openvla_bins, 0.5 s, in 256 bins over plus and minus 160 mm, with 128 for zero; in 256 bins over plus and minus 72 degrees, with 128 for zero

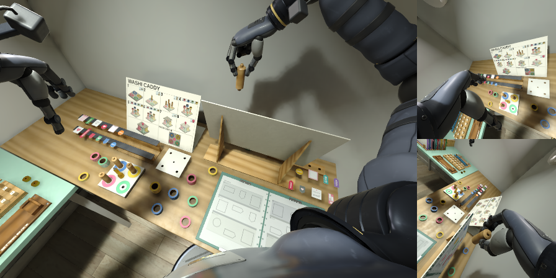R 99 -201 480, 0 62 79, -96 -23 18, 16, tips 15 32 124, 24 63 125, 6 62 125, -10 42 56, -22 42 51. L -309 -65 345, 0 62 79, 34 74 -58, 96, tips 15 12 123, 21 -106 124, 4 -106 125, -13 -107 122, -28 -104 102. Base. Head -20 52. Camera 729, 0 -61 -79

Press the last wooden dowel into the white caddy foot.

128 128 128 128 128 128 3 128 128 128 128 127 128 128 128 128 128 128 128 128 128 128 128 128 128 128 128 128 255 128 128 128 128 128 128 128 128 128 128 128 128 128 128 128 128 128 153 128 128
